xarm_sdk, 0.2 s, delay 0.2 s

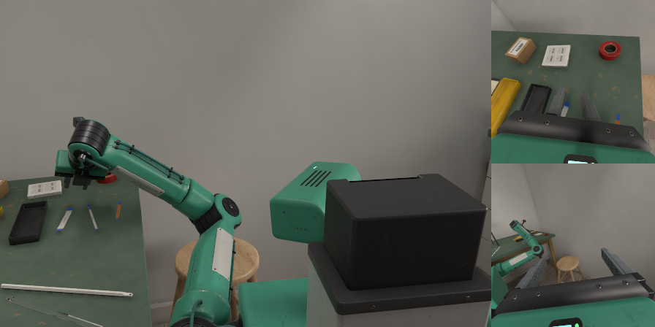R 372 -485 992, 65 76 -7, 76 -64 5, 110. L 516 526 846, 60 37 -71, 25 -93 -27, 32. Camera -535 226 1271, 93 -12 -35, -13 -99 -1
right.set_servo_cartesian([372.4, -484.5, 991.6, 142.2, -85.0, 87.5])
right.set_gripper_position(850)
left.set_servo_cartesian([515.9, 525.7, 846.3, -159.3, -40.6, 1.1])
left.set_gripper_position(248)

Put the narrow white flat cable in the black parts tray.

right.set_servo_cartesian([372.1, -484.7, 991.6, 141.6, -84.9, 88.2])
left.set_servo_cartesian([504.7, 502.5, 824.8, -177.6, -36.6, 16.4])
